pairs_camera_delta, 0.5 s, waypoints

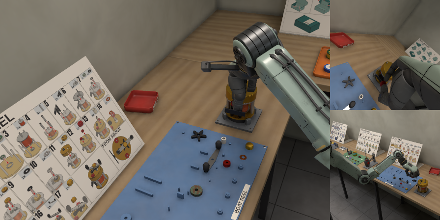R 194 -20 867, 7 80 60, 16 -60 78, 4, tips 22 38 129, 25 70 131, 8 53 78, -13 51 70. Base. Camera 635, -8 -80 -60

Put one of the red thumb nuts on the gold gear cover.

position x=+1 y=-82 z=+66 rotation rx=-0.5 ry=-0.3 rz=-0.3 grip=-4 thumb thumb_x=+1 thumb_y=+5 thumb_z=-2 index index_x=+1 index_y=-4 index_z=-2 middle middle_x=+0 middle_y=+0 middle_z=+0 ring ring_x=+0 ring_y=-1 ring_z=+0 | base forward=+0 left=+0 turn_left=+0.0
